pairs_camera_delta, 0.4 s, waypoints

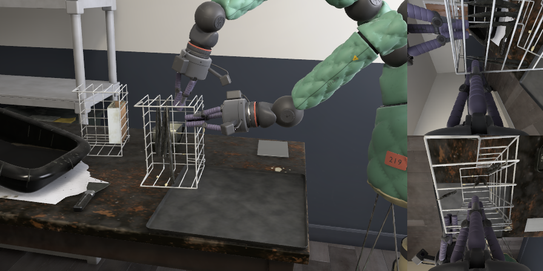R -65 -81 1151, -33 87 36, -32 -46 83, 5. L -33 -39 1092, -97 8 24, 23 66 71, 7. Camera 555, 2 -95 -32

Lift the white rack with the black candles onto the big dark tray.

R: position x=+61 y=+39 z=-113 rotation rx=-0.4 ry=+1.5 rz=+0.5 grip=-5 | L: position x=+59 y=+43 z=-111 rotation rx=+0.1 ry=+1.5 rz=+0.8 grip=-7
